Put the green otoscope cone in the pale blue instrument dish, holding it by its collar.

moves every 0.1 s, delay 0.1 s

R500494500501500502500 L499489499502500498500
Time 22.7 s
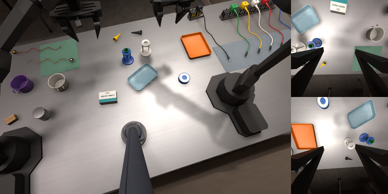C567 R519605375501600499404501472066 L446605356499600499404499472066

L501488499504500498500
L504486499506501498500
L510487500511502499500
L518488500517503500500
L525491501522504500500
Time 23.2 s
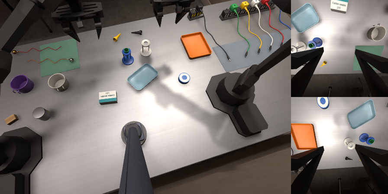C567 R519605375501600499404501472066 L448607357498600503404498473066

L529492502525504500500
L530496504526505501500
L530500505526505502493
L530504506526505502500
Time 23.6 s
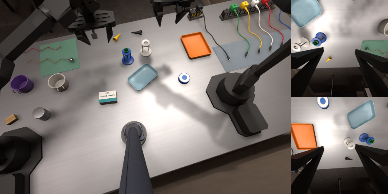C567 R519605375501600499404501472066 L456612358494597522403500476066

L529506507526506502489
L528509508526506503500
L526511508526506503492
L524515509525506504500
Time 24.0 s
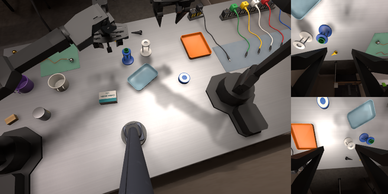C567 R519605375501600499404501472066 L466619361491587549402500482047

L522521509525506504493
L519524510524506505500
L515524511523506504500
L510520510520506504500
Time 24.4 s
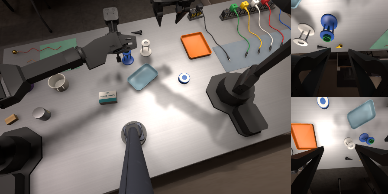C567 R519605375501600499404501472066 L472626364490571570401500486037

L506515508515505503500
L503508505510504502500
hold
hold
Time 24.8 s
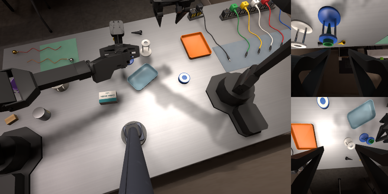C567 R519605375501600499404501472066 L474632366492559580400499490037

hold
hold
L505492500503500499500
L508488500504499498500
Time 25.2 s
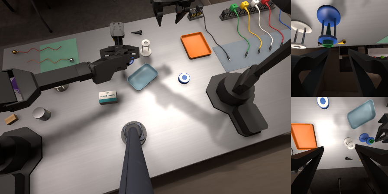C567 R519605375501600499404501472066 L474632366492558581400499491037

L509487500505498497500
L508485501
L506487501
hold
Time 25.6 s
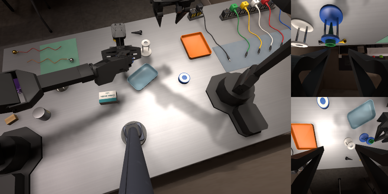C567 R519605375501600499404501472066 L475632366491556582401500489037

hold
hold
L504490502
L505490503
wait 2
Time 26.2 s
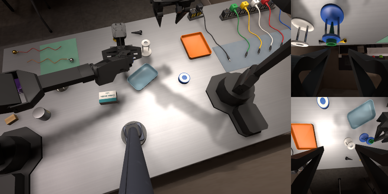C567 R519605375501600499404501472066 L476631366491556582401500489037

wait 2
L505490503501501497500
L507490505501502496500
L512490507499504495500
L515489508497505494500
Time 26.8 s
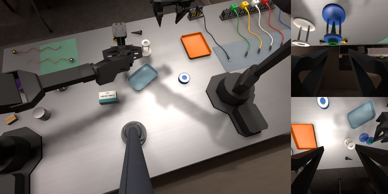C567 R519605375501600499404501472066 L477631367493557582400502491037

L514489508497505494500
L512489507
L509489506500502496500
hold
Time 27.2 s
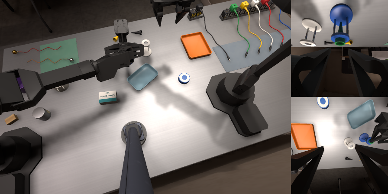C567 R519605375501600499404501472066 L480631368499560580400505495037

hold
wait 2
L500498503500500498500
L498505504500501499500
L499507507
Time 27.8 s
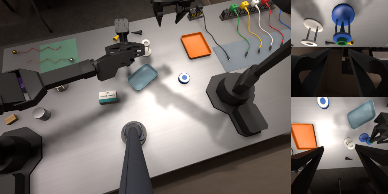C567 R519605375501600499404501472066 L481631368499560580400506495037

L499507508500500498500
L500503507501500498500
hold
L501495504
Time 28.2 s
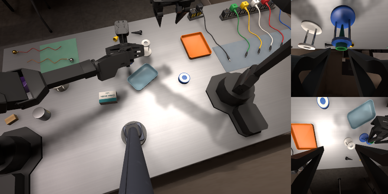C567 R519606375501600499404501472066 L480635370500561579400506495037

hold
hold
L500493503501500499463
hold
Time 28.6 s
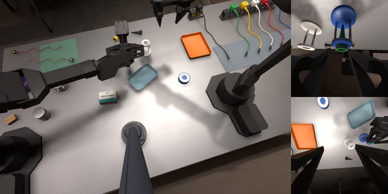C567 R519606375501600499404501472066 L480635370500561579400507495034

hold
L501493502
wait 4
L501473502502500498500
L501453503503500496500
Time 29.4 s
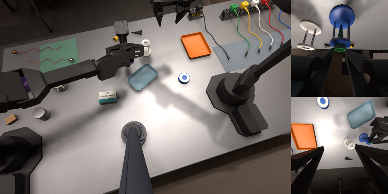C567 R519606375501600499404501472066 L480635370500561579400507495022

L501436503
L501421502504499494500
L502414496502496491500
L504420489499493488500
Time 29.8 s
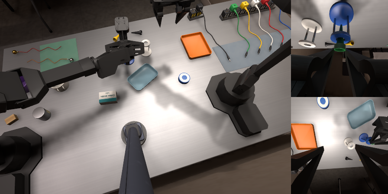C567 R519606375501600499404501472066 L480628370499562579400504495022

L506443482494490486500
L507466479490488485500
L506482478487486484500
L506494479485484484500
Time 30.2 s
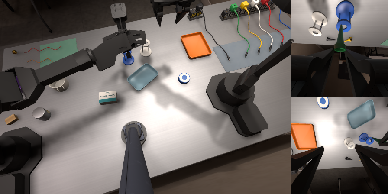C567 R519606375501600499404501472066 L481618366497569572402514483022

L506502479485484485500
L505506480485484485500
L505504480485484485500
L505501482485484484500
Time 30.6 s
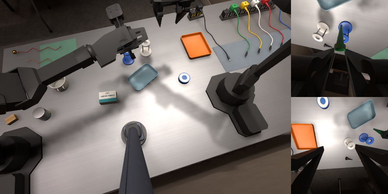C567 R519606375501600499404501472066 L482621359497581559410523463022

L504498483486484484500
L503497483486484483500
L503496484486484483500
L502495484486484482500
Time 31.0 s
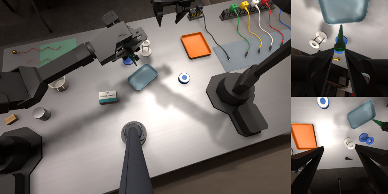C567 R519606375501600499404501472066 L484624353501590544423528443022

L501494485486484482500
L502492485487484481500
L503488486488484481500
L504488488488484481500
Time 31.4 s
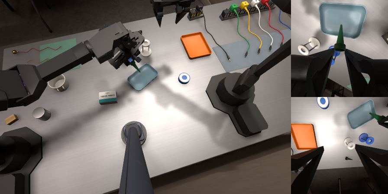C567 R519606375501600499404501472066 L485632348508596528439527426022

L504491489487484481500
L503494491487484481500
L503495492487484481500
L503496493487484482500
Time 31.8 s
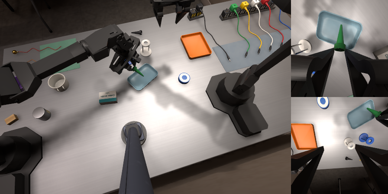C567 R519606375501600499404501472066 L485637344517597515454522414022

L503496494487484482500
L502496496488484483500
L502492499491487485500
L502487501494490488500
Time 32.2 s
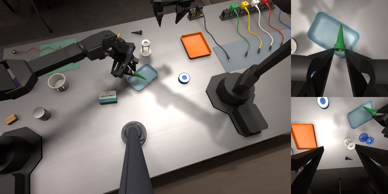C567 R519606375501600499404501472066 L486644341530596503473511404022

L502480502498494491500
hold
L503474502
hold
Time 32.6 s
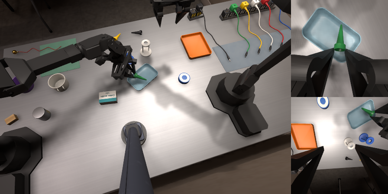C567 R519606375501600499404501472066 L485648341535594498481505402022

hold
L502482502
L501492501502500494500
L500504500501501494500
L499512500500501495500
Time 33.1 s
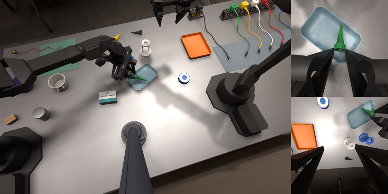C567 R519606375501600499404501472066 L485650340537593498481505402022

L499512501
L500511501
L500508501
hold
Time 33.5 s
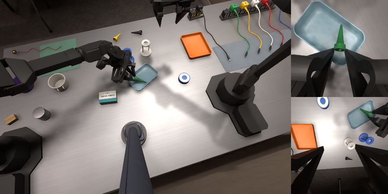C567 R519606375501600499404501472066 L485655340539592498480506402022

hold
hold
L500499501500500500515
hold
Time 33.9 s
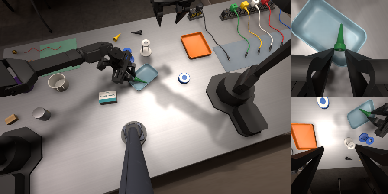C567 R519606375501600499404501472066 L485655340540592498481506402022

hold
L500497501
L500494501500500499500
L502478503502500497500
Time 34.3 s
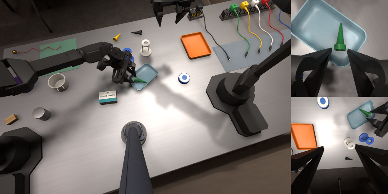C567 R519606375501600499404501472066 L485655340540592497480506402033

L504460505503500496500
L504441505
L506424506504499495529
L506412506
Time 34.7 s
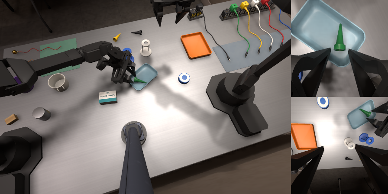C567 R519606375501600499404501472066 L485652340539592496480504402037

L505412504
L504422503
L503434503
L503449503
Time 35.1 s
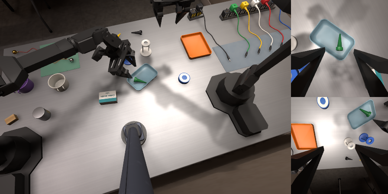C567 R519606375501600499404501472066 L485637340539592497481504402065

L503459502
hold
hold
hold
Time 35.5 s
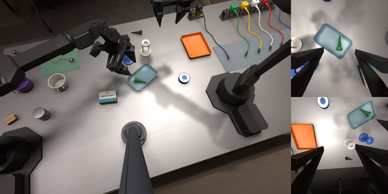C567 R519606375501600499404501472066 L485633340539592497481504402066

hold
hold
hold
hold
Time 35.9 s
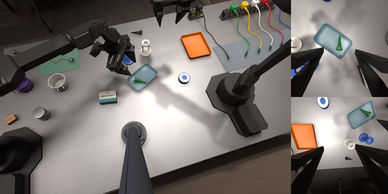C567 R519606375501600499404501472066 L485633340539592497481504402066

hold
hold
hold
hold
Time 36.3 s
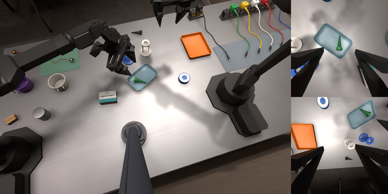C567 R519606375501600499404501472066 L485633340539592497481505402066

done
